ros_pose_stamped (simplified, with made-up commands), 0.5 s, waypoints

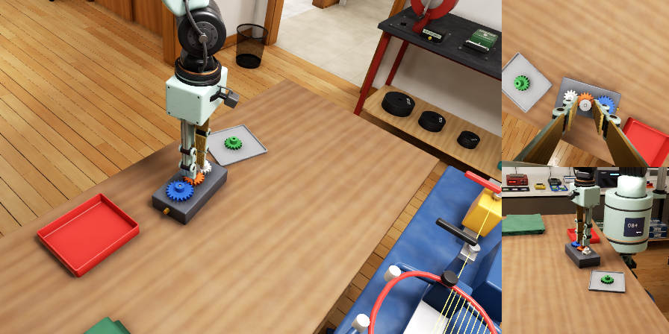R 547 -407 106, 0 0 -100, -94 -33 0, 38. Camera 73 -873 736, 61 39 -68, 64 -76 13
pose: {position: {x: 0.5470, y: -0.4072, z: 0.1064}, orientation: {x: -0.815, y: 0.580, z: 0.001, w: 0.001}}
gripper: {position: 0.0380}

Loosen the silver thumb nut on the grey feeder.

pose: {position: {x: 0.5471, y: -0.4071, z: 0.1063}, orientation: {x: -0.519, y: 0.855, z: 0.000, w: 0.002}}
